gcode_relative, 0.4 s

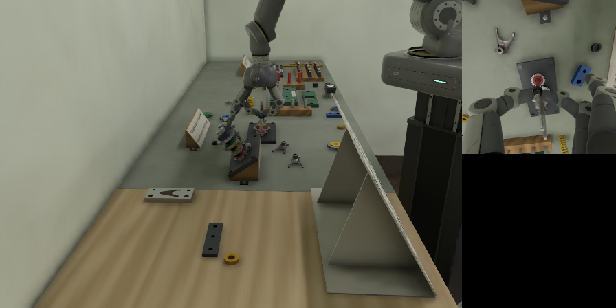R 269 -470 88, 0 0 -100, 60 -80 0, 12, tips 0 -21 159, 30 95 176, 0 15 160, -30 102 174. Base. Camera 1195 663 552, -53 -76 -38, -81 58 -3

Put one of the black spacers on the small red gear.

G91 G1 X-0.2 Y0.1 Z-41.1 A0.0 B0.0 C0.0 S0.0
